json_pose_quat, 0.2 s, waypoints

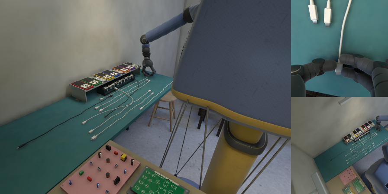R 683 -686 13, -11 -15 -98, 99 0 -11, 6, tips 0 -17 158, 15 9 160, -15 15 160. Base. Camera -7 686 629, 40 -77 -49, -87 -49 5
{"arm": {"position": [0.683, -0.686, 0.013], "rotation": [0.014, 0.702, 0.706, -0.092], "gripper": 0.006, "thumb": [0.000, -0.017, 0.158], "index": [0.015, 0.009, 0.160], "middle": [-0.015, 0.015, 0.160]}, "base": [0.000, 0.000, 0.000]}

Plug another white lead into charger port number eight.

{"arm": {"position": [0.683, -0.686, 0.011], "rotation": [0.011, 0.702, 0.706, -0.093], "gripper": 0.000, "thumb": [0.000, -0.010, 0.155], "index": [0.015, 0.002, 0.157], "middle": [-0.015, 0.010, 0.158]}}
